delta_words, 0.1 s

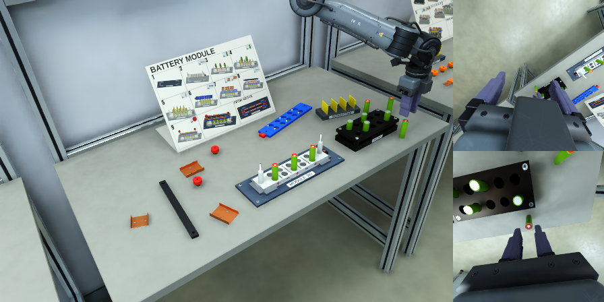R 527 642 1031, 0 100 -1, 84 0 54, 28. L 544 398 764, 0 100 0, -95 0 31, 94. Base. Camera 747, -5 59 80, 100 8 0

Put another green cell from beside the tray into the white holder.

R down 8 tipaway 0 L right 0 B500500500
